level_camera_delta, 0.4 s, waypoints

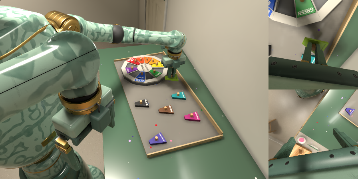R -92 372 247, 0 100 0, 51 0 86, 110. L 188 665 849, 0 100 1, 95 0 31, 11. Base. Camera 749, -1 67 74, 100 1 0

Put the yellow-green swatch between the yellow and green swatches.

R500500500500500500500 L454492589500527501489 B500500500
